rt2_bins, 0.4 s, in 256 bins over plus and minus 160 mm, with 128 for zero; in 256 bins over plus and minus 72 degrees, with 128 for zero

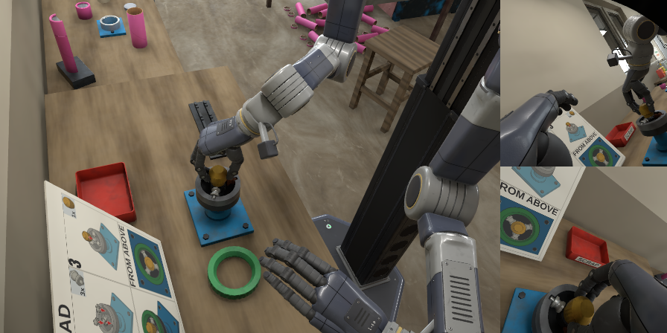R 427 -6 140, -1 0 -100, 93 -37 -1, 28, tips 16 25 124, 24 68 125, 6 69 125, -10 40 59, -21 40 53. L 387 281 206, 32 -69 -65, -44 51 -74, 96, tips 15 26 114, 21 -121 115, 4 -121 116, -13 -121 112, -29 -118 92. Base. Camera 578 496 761, -26 -61 -75, -94 33 6

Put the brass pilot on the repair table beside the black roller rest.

0 128 128 128 128 128 203 219 127 125 129 128 129 129 128 129 128 128 129 127 128 129 127 128 128 128 128 128 128 0 128 128 128 128 128 128 128 128 128 128 128 128 128 128 128 128 128 128
